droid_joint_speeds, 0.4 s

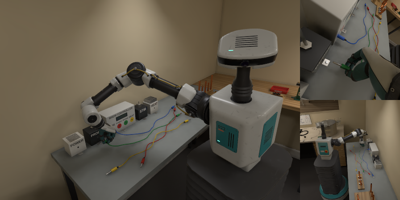R joints -29 117 77 -69 85 -13, 360 -550 53, 16 -9 -98, -98 -10 -16, 8, tips 15 34 124, 24 58 126, 6 56 125, -10 42 56, -22 42 51. Torso joints 227. Base. Camera 651 287 661, -54 -74 -40, -80 60 -4

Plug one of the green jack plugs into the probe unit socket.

[-0.20, 0.04, -0.32, 0.20, -0.01, -0.27, 1.00, 0.000, 0.000, 0.000, 0.000, 0.000, 0.000, 0.000, 0.000, 0.000, 0.000, 0.000, 0.000, 0.000, 0.000, 0.000, 0.000, 0.000, 0.000, 0.000]
